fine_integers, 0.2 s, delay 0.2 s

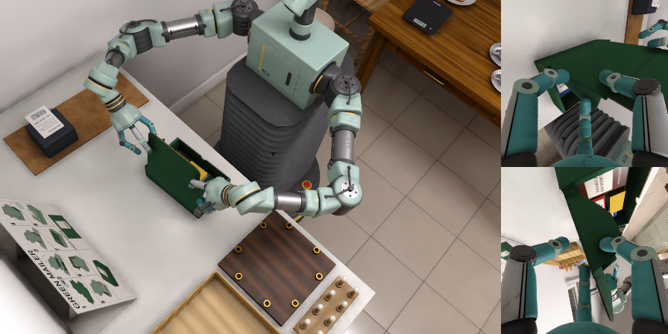R 582 -108 189, -5 68 -73, -67 52 53, 47, tips 0 -32 147, 27 17 147, -27 16 147. L 567 116 189, 4 -68 -73, 41 -66 63, 46, tips 0 31 146, 27 -16 147, -27 -14 146. Base. Camera 1044 561 1489, -43 -26 -86, -68 73 11
58203,-10777,18869,-10140,25424,10306,4737,0,-3199,14698,2675,1695,14661,-2710,1586,14668,56695,11579,18878,23393,5207,-1476,4636,0,3141,14649,2727,-1600,14686,-2700,-1423,14603,0,0,0

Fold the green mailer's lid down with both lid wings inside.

54755,-10776,16774,-11543,23754,9181,4812,0,-3193,14701,2597,1968,14720,-2742,1599,14677,53291,11035,16730,23609,3429,289,4704,0,3184,14605,2695,-1624,14635,-2887,-1354,14759,0,1,-2
